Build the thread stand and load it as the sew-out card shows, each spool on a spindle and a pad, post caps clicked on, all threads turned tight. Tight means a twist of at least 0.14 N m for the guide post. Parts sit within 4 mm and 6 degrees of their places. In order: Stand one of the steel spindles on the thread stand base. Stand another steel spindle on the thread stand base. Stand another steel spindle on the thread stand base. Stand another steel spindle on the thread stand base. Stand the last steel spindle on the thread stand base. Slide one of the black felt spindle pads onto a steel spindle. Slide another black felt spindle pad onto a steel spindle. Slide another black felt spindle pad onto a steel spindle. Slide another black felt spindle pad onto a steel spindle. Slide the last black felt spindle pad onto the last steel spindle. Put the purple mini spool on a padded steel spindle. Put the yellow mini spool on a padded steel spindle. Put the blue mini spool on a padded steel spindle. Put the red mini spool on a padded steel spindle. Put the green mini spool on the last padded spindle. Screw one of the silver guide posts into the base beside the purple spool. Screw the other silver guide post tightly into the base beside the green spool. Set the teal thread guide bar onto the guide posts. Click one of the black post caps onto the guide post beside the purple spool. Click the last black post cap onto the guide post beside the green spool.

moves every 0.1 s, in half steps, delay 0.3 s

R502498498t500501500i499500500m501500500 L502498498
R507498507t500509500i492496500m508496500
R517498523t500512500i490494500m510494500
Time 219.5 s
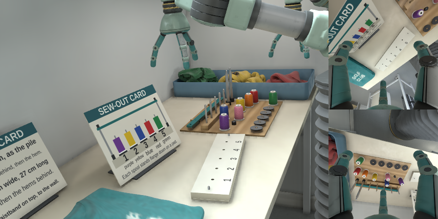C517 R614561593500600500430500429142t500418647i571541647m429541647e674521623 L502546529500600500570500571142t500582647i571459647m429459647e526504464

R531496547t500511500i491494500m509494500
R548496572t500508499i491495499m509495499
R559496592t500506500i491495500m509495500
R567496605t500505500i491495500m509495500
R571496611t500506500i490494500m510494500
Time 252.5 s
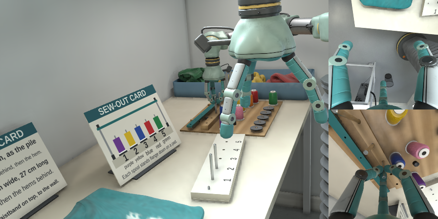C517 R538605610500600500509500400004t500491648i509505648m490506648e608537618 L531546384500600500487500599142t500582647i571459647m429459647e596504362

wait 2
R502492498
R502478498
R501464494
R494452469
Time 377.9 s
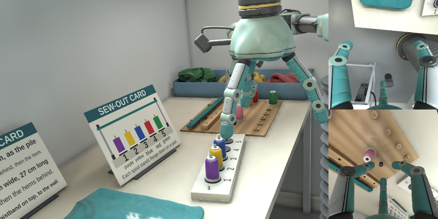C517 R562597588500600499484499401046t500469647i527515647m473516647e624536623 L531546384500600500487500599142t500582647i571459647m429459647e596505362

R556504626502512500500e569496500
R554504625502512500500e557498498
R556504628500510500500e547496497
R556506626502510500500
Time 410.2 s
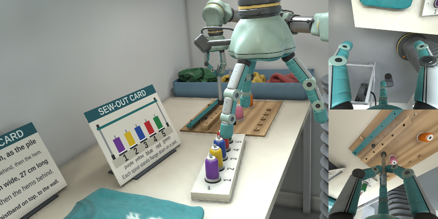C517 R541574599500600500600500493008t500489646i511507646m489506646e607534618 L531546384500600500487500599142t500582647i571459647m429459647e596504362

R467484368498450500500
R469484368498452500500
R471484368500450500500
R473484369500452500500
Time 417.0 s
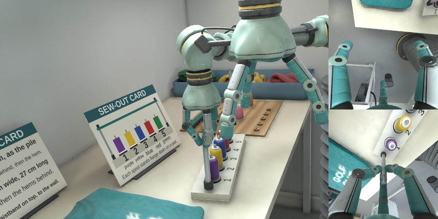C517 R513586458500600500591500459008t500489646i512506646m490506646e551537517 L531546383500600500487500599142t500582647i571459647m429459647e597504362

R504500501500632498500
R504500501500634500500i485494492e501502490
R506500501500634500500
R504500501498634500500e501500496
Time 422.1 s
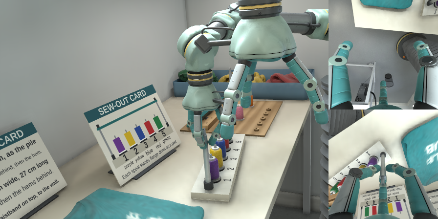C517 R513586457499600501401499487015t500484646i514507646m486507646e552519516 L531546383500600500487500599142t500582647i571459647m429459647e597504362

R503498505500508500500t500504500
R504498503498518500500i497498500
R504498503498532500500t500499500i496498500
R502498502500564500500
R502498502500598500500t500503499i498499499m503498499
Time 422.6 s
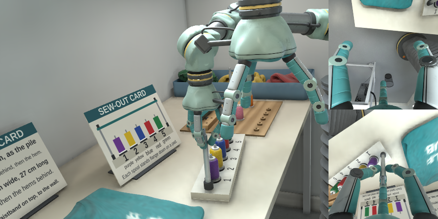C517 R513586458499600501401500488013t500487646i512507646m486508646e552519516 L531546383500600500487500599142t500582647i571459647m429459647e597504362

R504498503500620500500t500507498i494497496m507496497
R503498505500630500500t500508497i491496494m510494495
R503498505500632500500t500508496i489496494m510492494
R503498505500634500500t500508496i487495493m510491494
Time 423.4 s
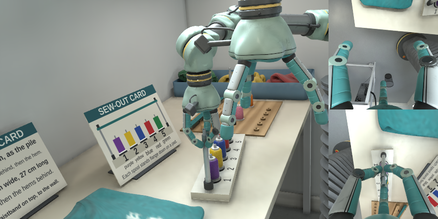C517 R513587457500600501444500583008t500489646i511504646m488509646e552521516 L531547383500600500487500599142t500582647i571459647m429459647e597504362

R508496503500632500500
R508496501500634500500
R508496501500634500500
R508496501500632500500i484497492m510489493
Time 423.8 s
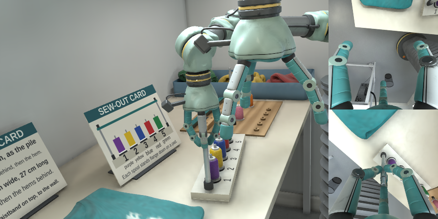C517 R512587458501600500509500600008t500489646i511503646m489509646e552524517 L531547383500600500487500599142t500582647i571459647m429459647e597504362

R508496499500632500500
R506496499500632500500e499522492
R506496499500632500500
R506496499498632500500t501510495i484498492
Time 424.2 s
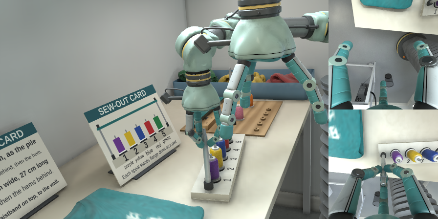C517 R512587458500600500583500556008t500489646i511503646m489509646e551525518 L531546383500600500487500599142t500582647i571459647m429459647e597504362

R507496497498632500500
R507496497500632500500
R505496497500632500500
R505496497500632500500
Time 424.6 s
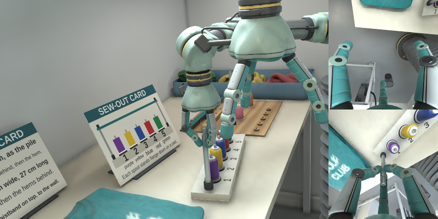C517 R513587458500600500598500482008t500489646i511503646m489508646e551528518 L531546383500600500487500599142t500582647i571459647m429459647e597504362

R505496497500632500500t501511495i483499492
R503496496500632500500e502528488
R503496496500632502500
R502498498500634502500
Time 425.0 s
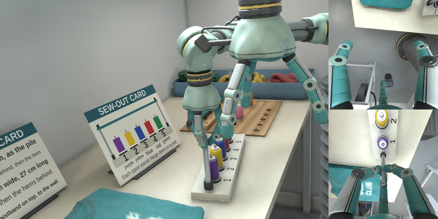C517 R513587458500600500557500418008t500489646i511503646m488508646e551531518 L531546383500600500487500599142t500582647i571459647m429459647e597504362

R500498498500634502500
R500498500498626502500
R500496500498588502500
R500496502500546500500t501511494i485499493
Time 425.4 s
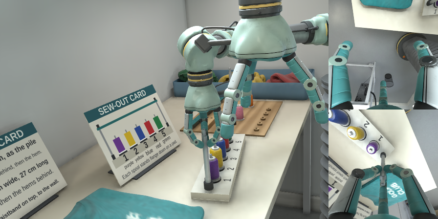C517 R513587458500600500483500402008t500488646i510504646m488507646e551535518 L531546383500600500487500599142t500582647i571459647m429459647e597504362

R500496502500516500500
hold
hold
Rt501511494i486498493m513491492
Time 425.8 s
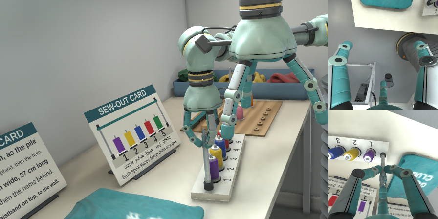C517 R513587458500600500432500427008t500489646i509505645m487507646e551537517 L531546383500600500487500599142t500582647i571459647m429459647e597504362

R500496502500490502500t500505497i493499496m507495496
R500496502500476502500t500499500i500499500m500499500
R500496502500446502500t500499500i501501500m499501500
R500498502500412500500t500498500i502502500m498501500
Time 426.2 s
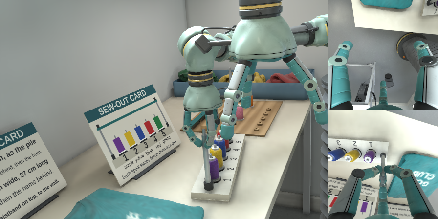C517 R513587458500600500430500429008t500489646i509505646m486507646e551537517 L531546383500600500487500599142t500582647i571459647m429459647e597504362

R499498504500384500500
R499498504500370500500i501501500
R502496502498368500500m502500500
R504496503498368500500m503499500
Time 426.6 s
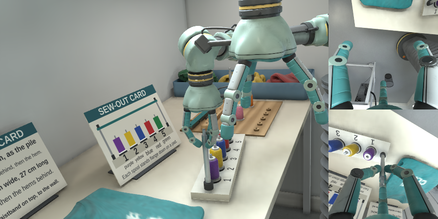C517 R513587457499600500451500413012t500486647i510505646m485508646e551536517 L531546383500600500487500599142t500582647i571459647m429459647e597504362

R504496503500368500500t500502499m502499500
R502496502500366500500
R502496502500366500500
R502498502500366500500t500502499e503492492
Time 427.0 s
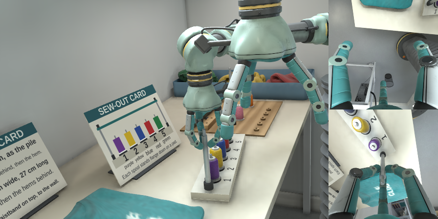C517 R513587458500600500525500403014t500485647i511507646m485508646e551532518 L531546383500600500487500599142t500582647i571459647m429459647e597504362

R504496503500366500500
R504498503500366500500t500502499i499498499
R504496501500366500500t500502499
R504496501498366500500
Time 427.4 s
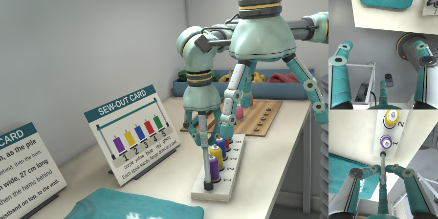C517 R513587458500600500586500449013t500485646i512508646m486507646e551529518 L531546383500600500487500599142t500582647i571459647m429459647e597504362

R504498503498366500500i499497499
R502498502500368500500
R502498502500368500500i498496498
R502496500500366500500
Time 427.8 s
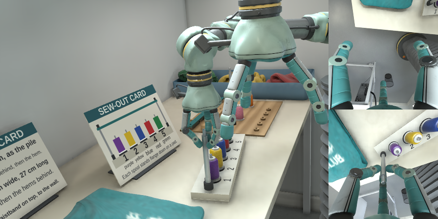C517 R513587458500600500597500526013t500486646i512508646m486507646e551526517 L531546383500600500487500599142t500582647i571459647m429459647e597504362

R504496501500366500500
R504496503500366500500i497496498
R504496503500366500500
R504498503498366500500t500499501
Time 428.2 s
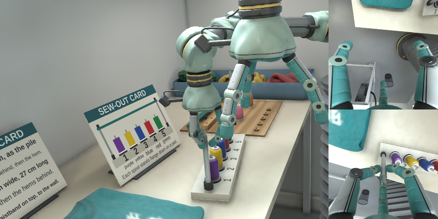C517 R513587458501600500550499586013t500487645i513507646m486507646e552524517 L531546383500600500487500599142t500582647i571459647m429459647e597504362

R504498501498366500500i497497499e501502494
R504498503500368500500i496498499
R504498503500366500500
R504498503500366500500
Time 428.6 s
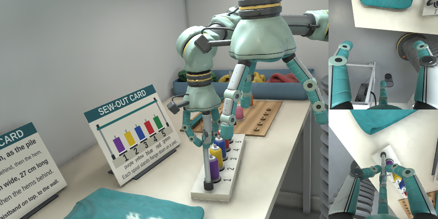C517 R513587458500600501474499597012t500487645i512506646m486507646e552522516 L531547383500600500487500599142t500582647i571459647m429459647e597504362

R504498503500366500500m501500500
R504496503500368500500
R504496503500390500500m502500499
R504496503500432500500
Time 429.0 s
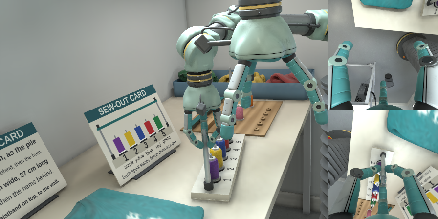C517 R513587458500600501413499550012t500486646i511506646m486507646e552521516 L531546383500600500487500599142t500582647i571459647m429459647e597504362

R503498505i499498499
Rm502500499
hold
R504498503500500500500m502500499
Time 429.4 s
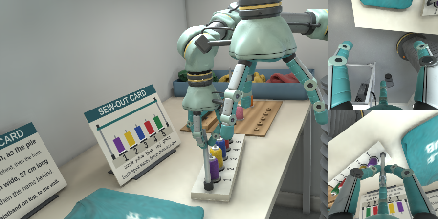C517 R513587457499600500401500486012t500486646i510506646m486507646e552519516 L531546383500600500487500599142t500582647i571459647m429459647e597504362

Rt500504500i501500500m500501500
R504498503500504500500i501501501
R504498503500510500500t500503498i496498498m505498498
R502498502500518500500t500505496i490495495m510494495
R502498502500532500500i491495496
R502496502500564500500t500506497i491496495m510494495
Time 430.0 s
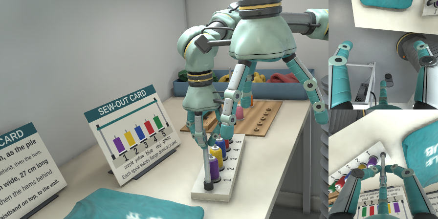C517 R513587458500600500401500483012t500487647i511506646m486508646e552519516 L531546383500600500487500599142t500582647i571459647m429459647e597504362

R504496503500598500500
R504496503500622500500m508494495
R504496503500630500500i491498495e499518496
R504496503500632502500i490498495m508493495
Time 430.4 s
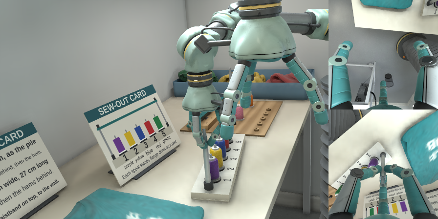C517 R513587458500600501400500501009t500488645i510504645m488507645e552519516 L531547383500600500487500599142t500582647i571459647m429459647e597504362

R504496503500634502500t500507497i488497494m510491494
R504496503500634502500t500508496i486496493m511490493
R506496503500634500500m512490492
R506496503500634500500i485496492
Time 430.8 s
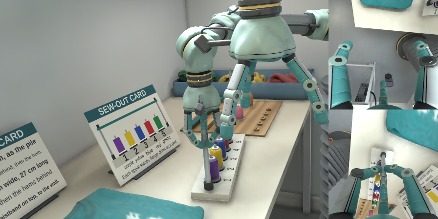C517 R513587458500600501427500568009t500488645i511505645m488508645e552521516 L531546383500600500487500599142t500582647i571459647m429459647e597504362

R506496503500634500500
R506496501500634500500
R506496501500634500500t500508496m511489493
R506496501498634500500e497522495
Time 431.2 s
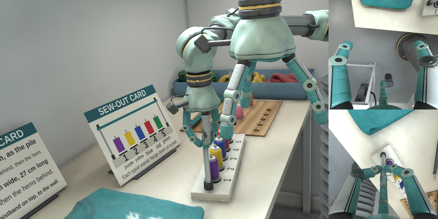C517 R512587458500600501497499600008t500488645i511505645m489508645e552523517 L531547383500600500487500599142t500582647i571459647m429459647e597504362

R506496501500632500500
R506496499500632500500
R506496499500632500500
R506496499500634500500i484497492m510489492
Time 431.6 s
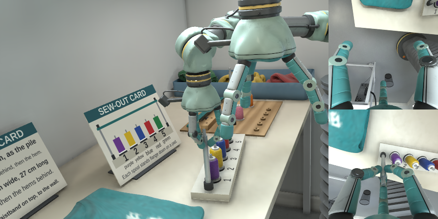C517 R512587458501600500569499573008t500488645i511505645m489507645e551524517 L531546383500600500487500599142t500582647i571459647m429459647e597504362

R506496499500634500500
R504496499500634500500
R504496499500634502500e499524494
R504496499500632502500
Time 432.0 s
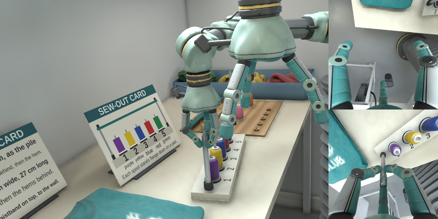C517 R513587458501600500600499503008t500488646i511504645m489507645e551527518 L531546383500600500487500599142t500582647i571459647m429459647e597504362

R504496499500632502500
R502496498500632500500i485499493m510490493
R502496498500634500500
R502496498500634500500
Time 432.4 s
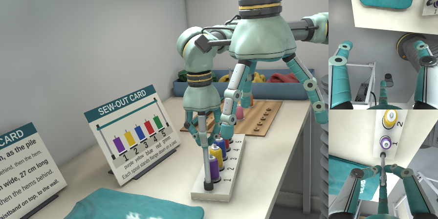C517 R513587458500600500573500431008t500488646i510504645m488506645e551530518 L531546383500600500487500599142t500582647i571459647m429459647e597504362

R502496500500634502500
R502496500500634502500
R502496502500626502500
R502496502500590500500
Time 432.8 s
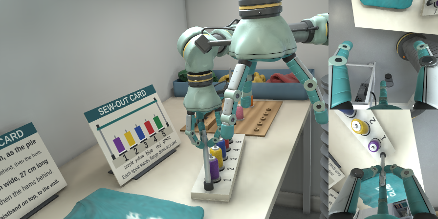C517 R513587458500600500503500400008t500487646i509505645m487505645e551533518 L531546383500600500487500599142t500582647i571459647m429459647e597504362

Rt500510495i487497493m513492492
Rt500508496i490498495m511493493
R502496502t500506497i492499497m509494495
hold
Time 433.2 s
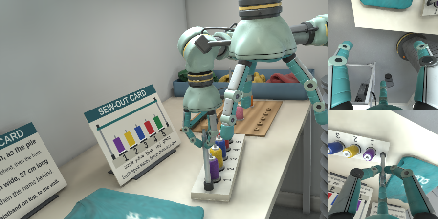C517 R513587458500600500440500420008t500487646i508506645m487505645e551536517 L531547383500600500487500599142t500582647i571459647m429459647e597504362

R502496502498500502500i492499496
Rm509494495
hold
R502496502500500500500
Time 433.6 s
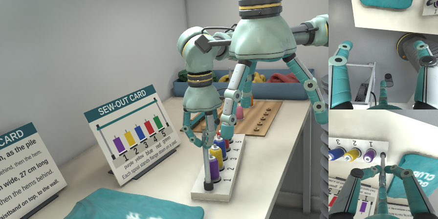C517 R513587458500600500431500428009t500487646i509506646m487505646e551536517 L531546383500600500487500599142t500582647i571459647m429459647e597504362

hold
Rt500507497i492497496m510494494
hold
R502496502500492500500t500504498i496499498m505497497
R502496502500478500500t500500499i500501500m500500501
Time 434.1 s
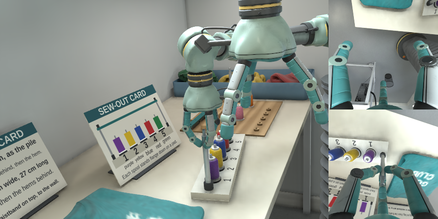C517 R513587458500600500431500428009t500487646i509506645m487505646e551536517 L531546383500600500487500599142t500582647i571459647m429459647e597504362

R502496502500448500500t500498500i501501500m499501500e503498494
R502498502500412502500t500499500
R503498505500386500500
R503498505500372500500
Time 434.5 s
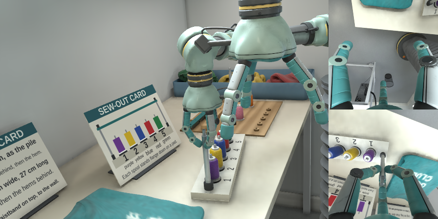C517 R513587457500600500436500423011t500486646i510506646m486506646e551536517 L531546383500600500487500599142t500582647i571459647m429459647e597504362

R501496504500368500500m501499500
R502498502500366500500
R502496502500366500500t500501499
R504498503500366500500t500502499
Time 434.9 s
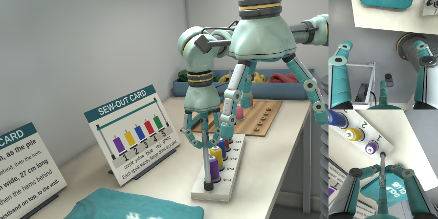C517 R513587458500600500496500400013t500485646i510507646m486506646e551534518 L531546383500600500487500599142t500582647i571459647m429459647e597504362

R504498503498366500500
R502498502498366500500
R502496502500366500500i500498499
R502496502500366500500e503494490
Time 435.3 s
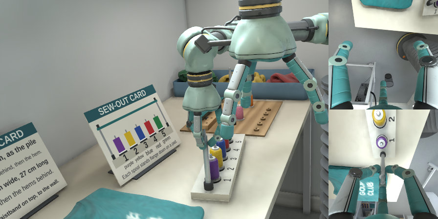C517 R513587458500600500568500427012t500485646i510508646m486505646e551530518 L531546383500600500487500599142t500582647i571459647m429459647e597504362

R504496503500366500500t500502499
R504498503500366500500i499497499
R502498502500366500500i498497499
R502498502500366500500i498496499
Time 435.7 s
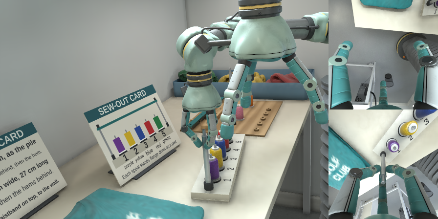C517 R513587458500600500600500497013t500485646i511508646m486505646e551527518 L531546383500600500487500599142t500582647i571459647m429459647e597504362

R502496502500366500500
R504496501498366500500t500501500
R504496501498366500500
R504498501498366500500i497496498
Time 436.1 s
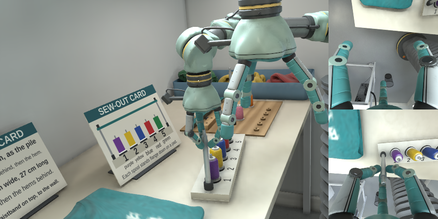C517 R513587458501600501572499569012t500486645i511508646m486505646e551525517 L531546383500600500487500599142t500582647i571459647m429459647e597504362

R504498501500366500500
R504498501500366500500t500499500
R504496501500366500500i496496498
R504496503500366500500
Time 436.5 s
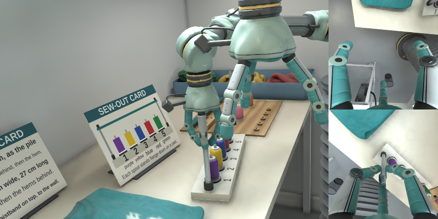C517 R513587458501600500502500600012t500486646i512508646m486505646e552523517 L531546383500600500487500599142t500582647i571459647m429459647e597504362

R504496503500366500500
R503498505500366500500i496496497
R504498503498366500500
R504498503500366500500m502501499e501506496
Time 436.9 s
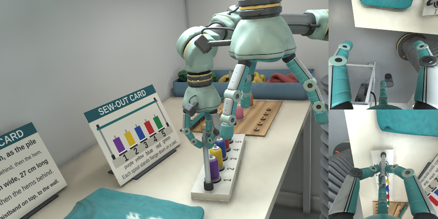C517 R513587457500600501430499572012t500485646i511507646m485505646e552521516 L531547383500600500487500599142t500582647i571459647m429459647e597504362

R504498503500390500500m503501499
R504498503500432500500
Ri498497499
Rm503500499
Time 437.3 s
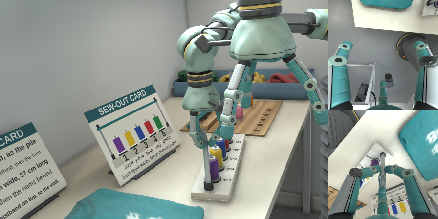C517 R513587457499600500400499501012t500485646i510506645m485505646e552519516 L531547383500600500487500599142t500582647i571459647m429459647e597504362

Ri498498499
Ri498498499m503500499
Rt500502501i502500501m501503500
R504498503500504500500t500503501i503501502m500502501
R504498503500508500500t500499500i502501501m501501500
R504498503500518500500t500503498i495497498m506495497
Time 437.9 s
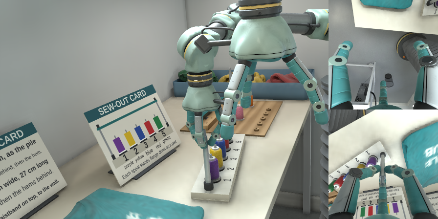C517 R513587457499600500402499481011t500485646i510506645m486506646e552520516 L531546383500600500487500599142t500582647i571459647m429459647e597504362

R503498505500532500500t500506496i490495494m511494494
R504496503500566500500t500503498i495497497m506496497
R504496503500598500500t500503498i494497497m506496497
R504496503500622500500t500504498i493497496m507494496
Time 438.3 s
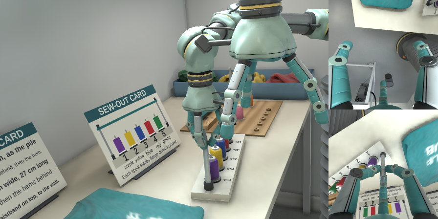C517 R513587458499600500401500487011t500486646i510506646m487507646e552520516 L531546383500600500487500599142t500582647i571459647m429459647e597504362

R504496503500630500500t500505498i491498496
R504496503500634500500i490498495m508492495
R504496503500634500500t500506497i489497494m509491494
R506496503500634502500t500507496i487496493m510490493
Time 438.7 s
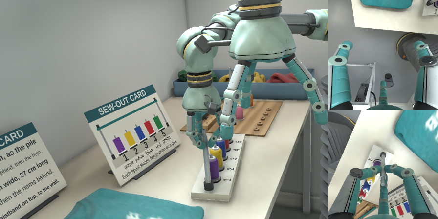C517 R513587458500600501409500542009t500487645i511504645m489509645e552521516 L531547383500600500487500599142t500582647i571459647m429459647e597504362

R506496503500634502500t500508496i486496493m511489493
R506496501500634500500
R506496501500634500500m510489493e501518496
R506496501500634500500
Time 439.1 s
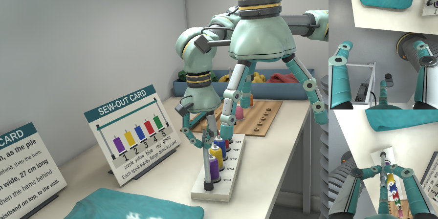C517 R512587458500600501466499594009t500488645i510504645m489509645e552522516 L531547383500600500487500599142t500582647i571459647m429459647e597504362

R506496501500634500500m510488493
R506496499500634500500
R506496499500634500500
R506496499500634500500i485497493m509488493
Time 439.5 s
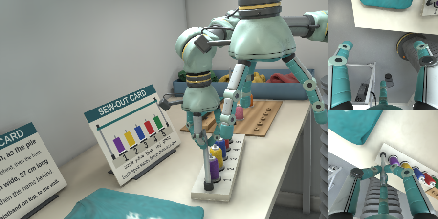C517 R512587458501600501543499590008t500488645i510504645m489508645e552524517 L531546383500600500487500599142t500582647i571459647m429459647e597504362

R506496499498634502500e496522497
R506496499500634502500
R504496499500634502500
R505496497500634500500
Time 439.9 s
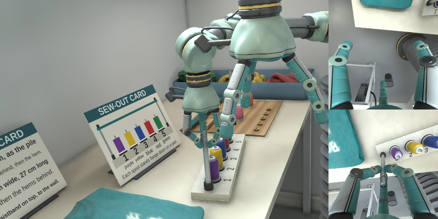C517 R513587458501600500594499533008t500488645i510504645m489508645e551525517 L531546383500600500487500599142t500582647i571459647m429459647e597504362

R503496496498634500500i485498492
R502496498498634500500
R502496498500632502500e501522494
R502496498500632500500
